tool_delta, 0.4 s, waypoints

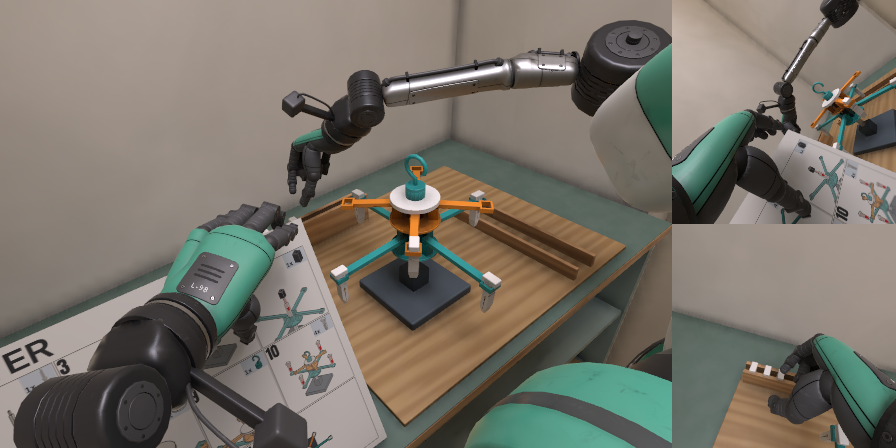R -102 391 662, -33 93 -18, -46 1 89, 20, tips 15 22 124, 15 71 125, 6 43 74, -10 41 66, -22 39 59. L -99 298 334, 1 74 67, -38 62 -69, 96, tips 15 12 123, 21 -106 124, 4 -106 125, -13 -107 122, -28 -104 102. Base. Camera 565, -5 57 82, 100 9 0

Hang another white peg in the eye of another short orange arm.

R473562537505506484499t500500500i499500500m500500500r500500499l500500500 L500500500 B500500500
